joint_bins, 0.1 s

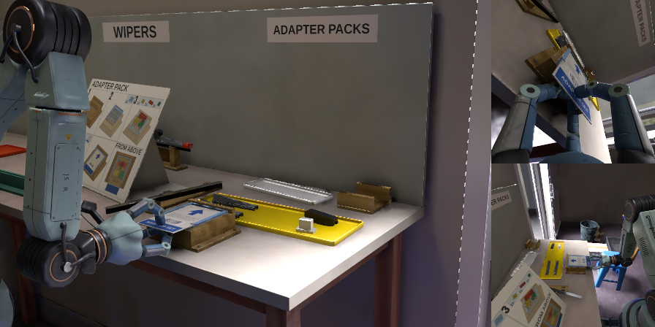R joints 80 44 135 -89 -96 61, 247 -288 39, 98 17 -9, 19 -86 48, 0, tips 0 -7 132, 9 5 132, -5 3 133. Torso joints 145. Base. Camera -346 -1146 414, 67 71 -24, 72 -69 -3

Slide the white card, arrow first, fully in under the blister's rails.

128 128 128 128 128 128 0 128 128 128 128 128 128 128 128 128 128 128 128 128
